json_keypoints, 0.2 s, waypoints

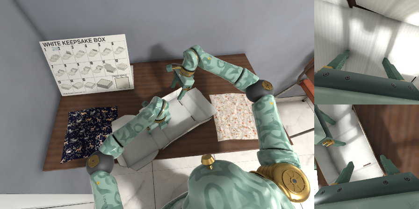R 639 -194 98, -6 35 -94, 98 -14 -11, 77. L 541 -39 15, 2 0 -100, 9 -100 0, 96. Base. Camera 270 90 764, 45 -21 -87, -46 -89 -2
{"right": {"points": [646.0, -235.9, 209.9, 591.5, -187.3, 103.1, 686.7, -200.9, 92.2]}, "left": {"points": [538.6, -38.8, 134.7, 545.8, -96.3, 14.7, 535.9, 19.0, 14.8]}, "base": [0.0, 0.0, 0.000]}

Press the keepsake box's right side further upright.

{"right": {"points": [651.9, -241.9, 211.1, 604.1, -190.2, 104.4, 688.5, -214.2, 91.7]}, "left": {"points": [538.7, -39.1, 121.1, 545.3, -95.5, 0.6, 535.8, 20.0, 1.7]}, "base": [-0.1, 0.0, 0.000]}
